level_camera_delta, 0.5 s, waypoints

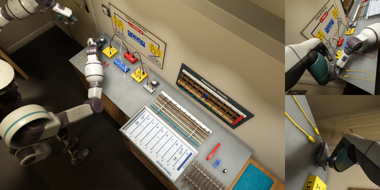R -404 1371 1177, 43 65 62, -71 -18 68, 0, tips 22 45 152, 24 71 154, 9 55 80. L -555 1084 1114, 0 100 -1, -100 0 -2, 7, tips 24 -38 134, 27 -78 136, 9 -55 93. Base. Camera 1421, -1 90 43, 100 1 0

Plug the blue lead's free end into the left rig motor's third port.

R502508499500500500500t506537483i508463480m500501500 L500500500t500500500i500501500m500500500 B500500500
